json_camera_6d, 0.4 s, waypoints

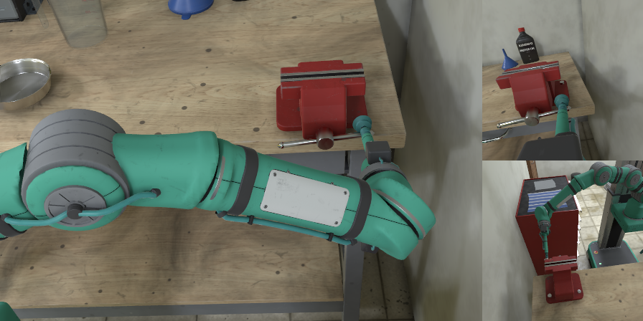R 210 -61 1013, 7 -44 90, 99 -4 -10, 40. Camera 1651, -10 -70 -71
{"arm": {"position": [0.210, -0.061, 1.013], "rotation": [-0.081, -0.899, -0.430, 0.994, -0.043, -0.098], "gripper": 0.040}}

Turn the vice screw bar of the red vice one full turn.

{"arm": {"position": [0.210, -0.071, 1.003], "rotation": [-0.081, -0.905, -0.418, 0.994, -0.045, -0.097], "gripper": 0.040}}
